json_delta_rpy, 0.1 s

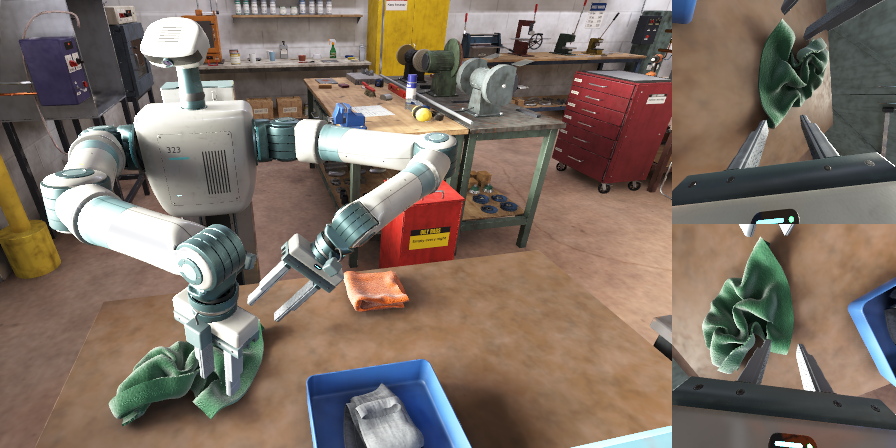R 709 65 947, -9 -10 -99, 65 74 -13, 47. L 539 151 944, -4 -71 -71, -4 -70 71, 60. Base. Camera 1198 167 1499, -86 17 -49, 19 98 0

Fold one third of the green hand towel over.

{"right": {"position": {"x": 0.3, "y": 1.1, "z": -12.9}}, "left": {"position": {"x": -0.5, "y": -4.0, "z": -11.0}}}
